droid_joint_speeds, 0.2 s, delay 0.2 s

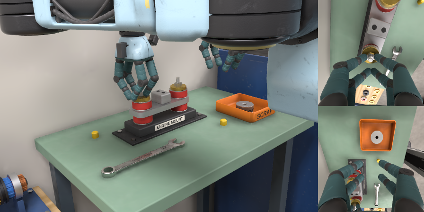R joints 113 46 -110 115 -77 81 64, 423 -154 149, 0 0 -100, -100 -1 0, 33, tips 18 -25 130, 19 24 131, -19 25 131, -19 -25 131. L joints 89 28 -91 92 -91 89 -100, 488 75 110, 0 0 -100, -96 -27 0, 13, tips 19 14 131, 19 -15 131, -19 -6 131, -19 6 131. Torso joints 702. Base. Camera -119 495 346, 73 -59 -35, -64 -77 -4

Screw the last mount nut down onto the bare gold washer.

[0.00, 0.00, 0.00, 0.00, 0.00, 0.00, 0.00, 0.70, 0.000, 0.000, 0.000, 0.000, 0.000, 0.000, 0.000, 0.000, 0.000, 0.000, 0.000, 0.000, 0.07, -0.14, -0.09, -0.22, 0.06, -0.04, -2.08, 1.00, 0.000, 0.000, 0.000, 0.000, 0.000, 0.000, 0.000, 0.000, 0.000, 0.000, 0.000, 0.000, -0.001, 0.000, 0.000, 0.00]
